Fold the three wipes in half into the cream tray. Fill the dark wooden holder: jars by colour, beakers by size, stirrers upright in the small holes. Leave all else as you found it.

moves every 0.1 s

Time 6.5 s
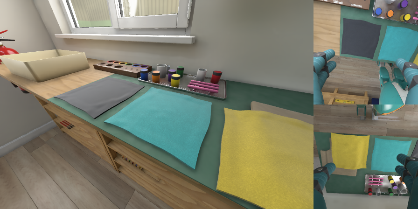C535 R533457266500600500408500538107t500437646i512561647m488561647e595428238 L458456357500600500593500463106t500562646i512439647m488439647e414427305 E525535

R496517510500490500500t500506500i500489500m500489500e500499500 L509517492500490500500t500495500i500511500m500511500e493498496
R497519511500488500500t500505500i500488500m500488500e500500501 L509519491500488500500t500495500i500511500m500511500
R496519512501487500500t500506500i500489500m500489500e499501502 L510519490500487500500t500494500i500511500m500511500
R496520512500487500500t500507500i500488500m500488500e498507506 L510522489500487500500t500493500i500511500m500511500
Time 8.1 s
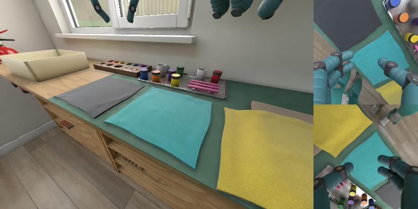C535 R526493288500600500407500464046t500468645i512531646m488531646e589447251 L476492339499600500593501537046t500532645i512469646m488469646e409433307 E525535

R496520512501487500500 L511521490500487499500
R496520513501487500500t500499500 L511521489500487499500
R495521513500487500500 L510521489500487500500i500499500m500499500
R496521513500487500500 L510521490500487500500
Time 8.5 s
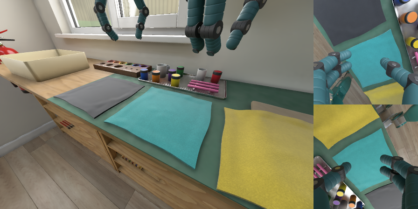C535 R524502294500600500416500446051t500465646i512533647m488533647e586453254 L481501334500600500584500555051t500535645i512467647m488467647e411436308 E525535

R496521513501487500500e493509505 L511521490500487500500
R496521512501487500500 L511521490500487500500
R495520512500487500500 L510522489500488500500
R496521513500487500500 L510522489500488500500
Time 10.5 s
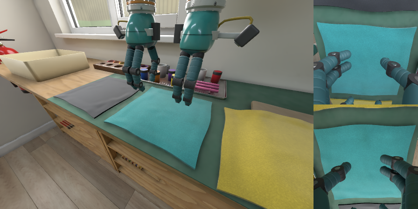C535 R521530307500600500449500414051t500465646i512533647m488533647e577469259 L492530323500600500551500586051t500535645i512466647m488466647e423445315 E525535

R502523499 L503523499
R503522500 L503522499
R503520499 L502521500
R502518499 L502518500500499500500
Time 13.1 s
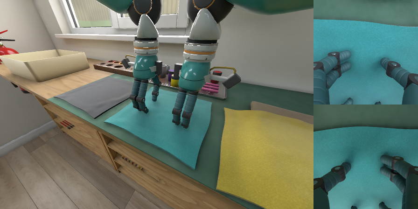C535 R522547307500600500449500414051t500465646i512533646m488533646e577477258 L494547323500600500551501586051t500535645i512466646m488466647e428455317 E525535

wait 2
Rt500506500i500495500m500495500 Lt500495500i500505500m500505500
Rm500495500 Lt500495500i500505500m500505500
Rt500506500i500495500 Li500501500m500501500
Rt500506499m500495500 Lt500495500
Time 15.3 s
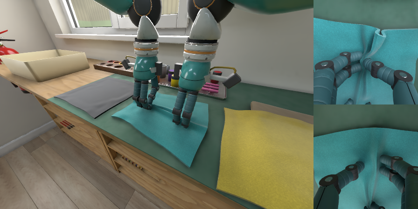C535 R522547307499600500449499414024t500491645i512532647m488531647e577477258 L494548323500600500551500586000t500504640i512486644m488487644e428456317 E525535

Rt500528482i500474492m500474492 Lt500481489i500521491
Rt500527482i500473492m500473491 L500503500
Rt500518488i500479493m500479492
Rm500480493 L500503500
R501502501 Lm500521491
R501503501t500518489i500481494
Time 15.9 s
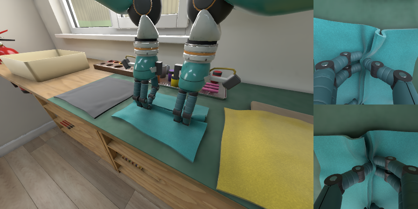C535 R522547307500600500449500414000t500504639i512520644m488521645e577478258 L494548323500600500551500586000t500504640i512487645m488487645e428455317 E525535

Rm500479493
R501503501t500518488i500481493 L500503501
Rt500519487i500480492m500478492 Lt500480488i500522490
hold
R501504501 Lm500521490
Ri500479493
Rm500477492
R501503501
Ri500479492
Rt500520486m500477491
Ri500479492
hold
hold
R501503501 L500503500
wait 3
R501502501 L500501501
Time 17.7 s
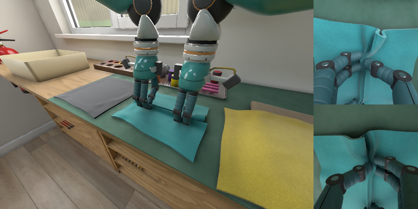C535 R522547307500600500449499414000t500504640i512520645m488521645e577478258 L494548323500600500551500586000t500503640i512487645m488487645e428455317 E525535

R501500501 L500499501
R501496501 L500496500m500522490
R501493500 L500493500
R500490500i500479492 L500490500
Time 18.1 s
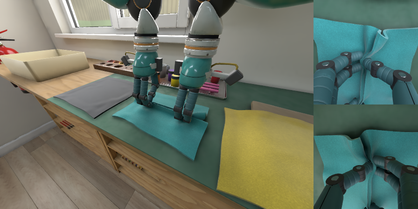C535 R522544307500600500449500414000t500504640i512520645m488521646e577477258 L494545323500600500551500586000t500504641i512487645m488488645e427454317 E525535

R500488499 L499488500t500479487
R500487499501500500500 L499487500500500500500
R500486500m500476491 L500486500
R501484500 L500484500i500523489
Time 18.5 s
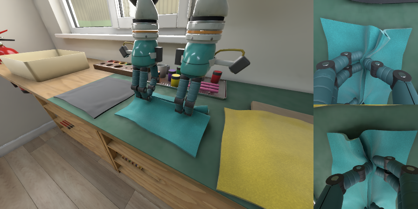C535 R522538307500600501449501414000t500504640i512519645m488521646e578473258 L494539323500600500551500586000t500504641i512487645m488488645e426451316 E525535

R501480500i500479491 L499481500500500500500m500522489
R500477499t500521485 L499478500
R500476499 L499476500
R500475500 L499475500
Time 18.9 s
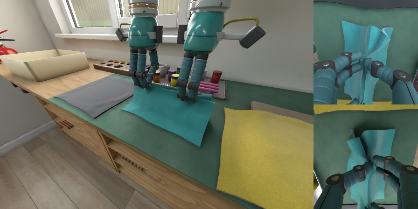C535 R522528307500600501449501414000t500504641i512519645m488521646e579468258 L494528323500600500551500586000t500504641i512487645m488488645e424447315 E525535

R500475500m500476490 L500474500500500500500
R500475500 L500474500
R501475499 L500475500e498485495
R500477499 L500478500
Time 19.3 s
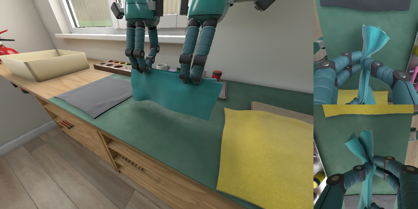C535 R522516306500600501449501414000t500504641i512519645m488521646e579462258 L494517322501600501551499586000t500504641i512487645m488488645e422441313 E525535

R500480500 L499481501
R500488500499500499500 L499487500
R500492500 L500491501
R500496500
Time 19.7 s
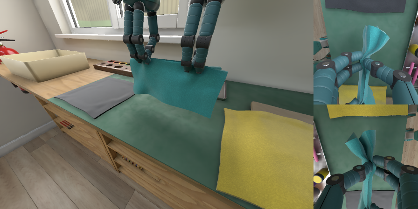C535 R522511306501600501449501414000t500504641i512519645m488521646e578459258 L494512323500600500551500586000t500504641i512487645m488488645e421438312 E525535

L500499500
hold
hold
hold
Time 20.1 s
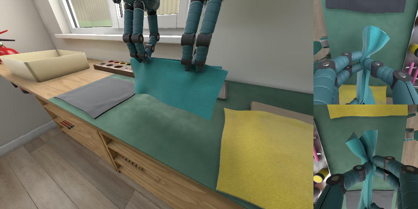C535 R522511306501600501449501414000t500504641i512519645m488521646e578459258 L494512323500600500551500586000t500504641i512487645m488488645e421438312 E525535

hold
R500499501 L499499501
R499497502 L498497503
R497494504500499500500 L496494505
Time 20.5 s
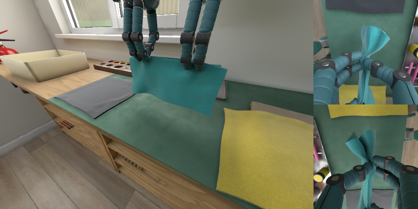C535 R521510307500600500449501414000t500504641i512519645m488521646e578458259 L493511323500600500551500586000t500504641i512487645m488488645e421438312 E525535

R496492507 L495492506500499500500
R495488509500499500500 L494488509
R494485511500498500500 L492485511500498500500
R493483513500498500500 L491483512
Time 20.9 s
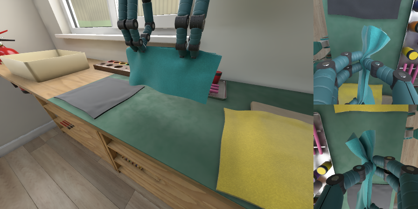C535 R519505311500600500451500413000t500504641i512519645m488521646e573456260 L490505327501600500549500587000t500504641i512487645m488488645e419436311 E525535

R492481515500498500500e483486505 L490482513500498501500
R491481515500498500500e481485505 L490481514
R491481515500498500500 L490481514500498500500
R492480515500498500500 L490480513500498500500
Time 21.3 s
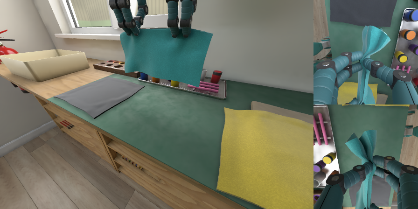C535 R516497317500600500453500412000t500504641i512519645m488521646e565450263 L487498332500600500547500588000t500504641i512487645m488488645e416434309 E525535

R492480514501498500500 L491481513500498500500
R492482513501498500500 L491483513500498500500
R493484513 L492484511
R495487511500499499500 L493487509500499500500
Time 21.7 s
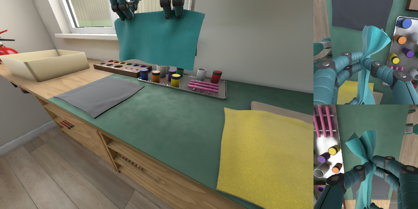C535 R512489324499600500455500411000t500504641i512519645m488521646e555446264 L483489338500600500545500589000t500504641i512487645m488488645e415432308 E525535

R496489508500498499500 L495490507
R497493506 L497493505500499500500
R499495504 L498495504
L499498502
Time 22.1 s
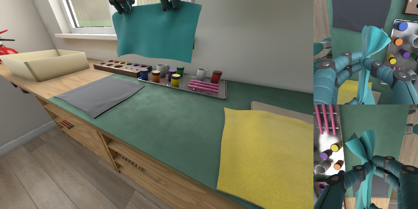C535 R511486326500600500457500410000t500504641i512519645m488521646e549444264 L482486340500600500544500590000t500504641i512487645m488488645e414431308 E525535

hold
hold
hold
B500501500
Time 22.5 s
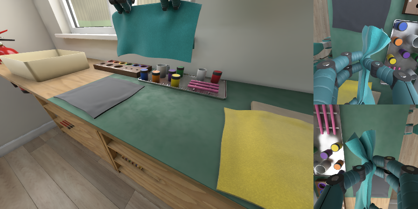C535 R511486326500600500457500410000t500504641i512519645m488521646e549443264 L482486340500600500544500590000t500504641i512487645m488488645e414431308 E525535

B500503500
B500505500
B500507500
B501509500
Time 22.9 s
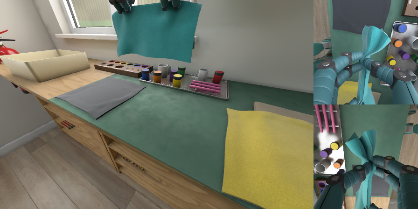C536 R510486327500600500458500409000t500504641i512519645m488521646e549444265 L481487341500600500543500590000t500504641i512487645m488488645e414432307 E525535

B501511500
B501513500
B500514500
B500516500
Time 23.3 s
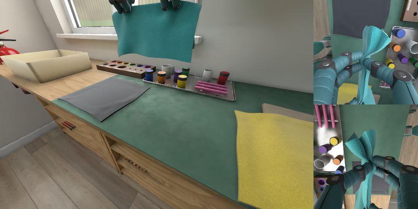C535 R509486325500600500457500410000t500504641i512519645m488521646e548443263 L480486339500600500544500590000t500504641i512487645m488488645e413431307 E525535

R500500500 B501518500
B501520500
B501522500
B501523500
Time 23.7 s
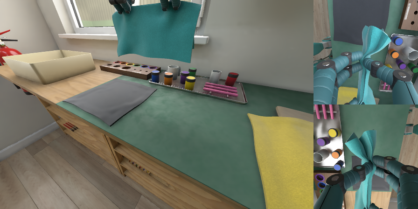C536 R508486325500600500457500410000t500504641i512519645m488521646e548444263 L479487340500600500544500590000t500504641i512487645m488488645e413432306 E525535

B501525500
B501526500
B502528500
B502529500
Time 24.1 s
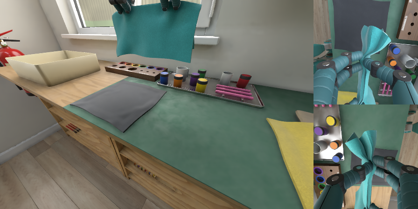C535 R508486328500600500458500409000t500504641i512519645m488521646e549444266 L479486341500600500542500591000t500504641i512487645m488488645e414432307 E525535

B502530500
B501532500
B501533501
B501534501
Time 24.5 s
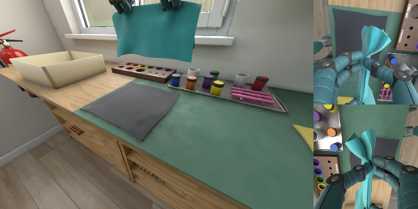C535 R507486325500600500458500409000t500504641i512519645m488521646e548444263 L478487339500600500543500590000t500504641i512487645m488488645e413432305 E525535

B502535500
B502536500
B502537500
B502537500
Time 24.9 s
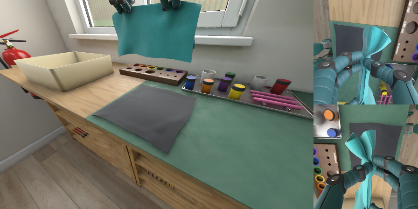C534 R508485327500600500458500409000t500504641i512519645m488521646e549443264 L479486341500600500543500590000t500504641i512487645m488488645e414431306 E525535

B502538500
B502539500
B502540500
R500500500 B502540500
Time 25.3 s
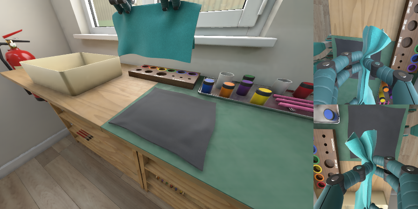C535 R506486328500600500456500410000t500504641i512519645m488521646e546443265 L477486342500600500545500589000t500504641i512487645m488488645e412431309 E525535

B502540500
B501540500
B501540500
B502540500
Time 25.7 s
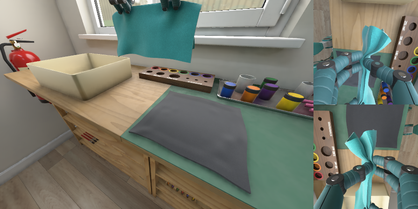C535 R509487328500600500457500410000t500504641i512519645m488521646e550445266 L480488342500600500543500590000t500504641i512487645m488488645e415433308 E525535

B502540500
B502540500
B502540500
B502540501
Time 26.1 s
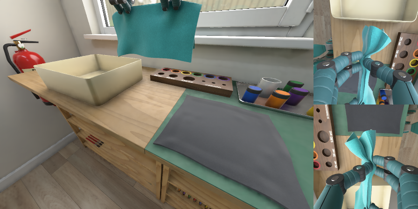C535 R507486325500600500459500409000t500504641i512519645m488521646e549443263 L477486338500600500542500591000t500504641i512487645m488488645e413431303 E525535

B502539501
B502538500
B502538500
B502537500
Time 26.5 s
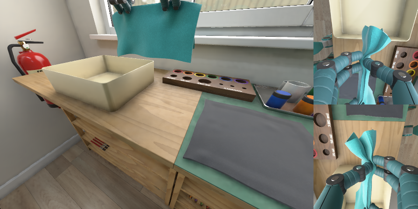C535 R509487328500600500458500409000t500504641i512519645m488521646e550445266 L480488341500600500543500591000t500504641i512487645m488488645e415433307 E525535

B502536500
B501535500
B501535500
B502534500
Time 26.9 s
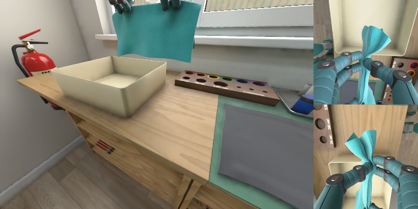C535 R507486328500600500458500409000t500504641i512519645m488521646e548444266 L477487341500600500543500590000t500504641i512487645m488488645e412432307 E525535

B502532500
B501531500
B501529500
B501528500
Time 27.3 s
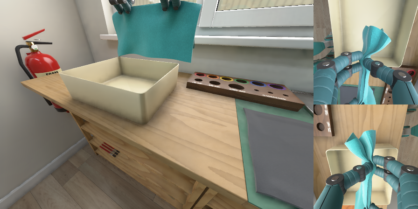C535 R510485326500600500459500409000t500504641i512519645m488521646e552443265 L481486340500600500542500591000t500504641i512487645m488488645e416431305 E525535

B501527500
B502526500
B502524500
B501522500
